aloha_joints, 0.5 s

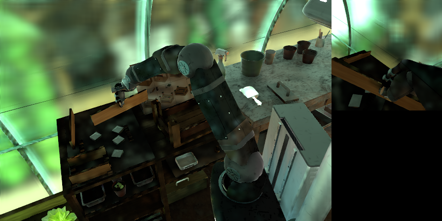R joints 48 26 96 15 20, 513 -456 239, 24 5 -97, 44 -90 6, 7, tips 15 33 124, 24 54 126, 6 57 123. Torso joints 679. Base. Camera 247 480 908, 5 -79 -62, -100 2 -10
[0.830, 0.461, 1.674, 0.267, 0.355, 0.08, 0.015, 0.033, 0.124, 0.024, 0.054, 0.126, 0.006, 0.057, 0.123, 0.679, 0.000, 0.000, 0.000]

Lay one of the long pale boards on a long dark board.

[0.829, 0.461, 1.673, 0.267, 0.356, 0.00, 0.019, 0.049, 0.119, 0.021, 0.041, 0.121, 0.006, 0.054, 0.121, 0.679, -0.149, 0.000, 0.002]
